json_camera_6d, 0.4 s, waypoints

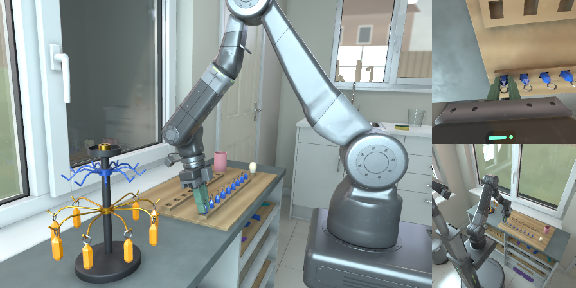R -35 181 855, 21 98 8, 42 -16 89, 16. Base. Camera 381, 3 -98 -19
{"arm": {"position": [-0.035, 0.181, 0.855], "rotation": [-0.884, 0.150, 0.443, 0.419, -0.164, 0.893], "gripper": 0.016}, "base": [0.000, 0.000, 0.000]}

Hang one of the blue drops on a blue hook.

{"arm": {"position": [-0.060, 0.125, 0.833], "rotation": [-0.908, 0.144, 0.394, 0.370, -0.170, 0.913], "gripper": 0.000}, "base": [0.000, 0.000, 0.000]}
